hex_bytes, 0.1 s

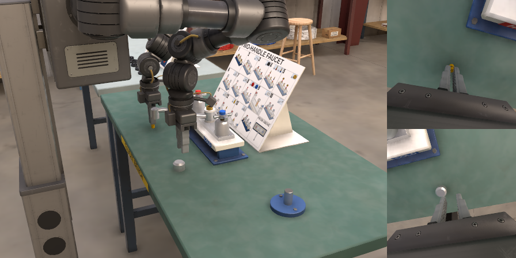R -44 553 1085, 0 100 0, 37 0 -93, 24. L -165 614 1420, 0 100 0, 36 0 -93, 7. Base. Camera 1505, -1 42 91, 100 2 0

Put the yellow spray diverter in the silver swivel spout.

800800800800800800C9281981E7C6800800800FFF800800800
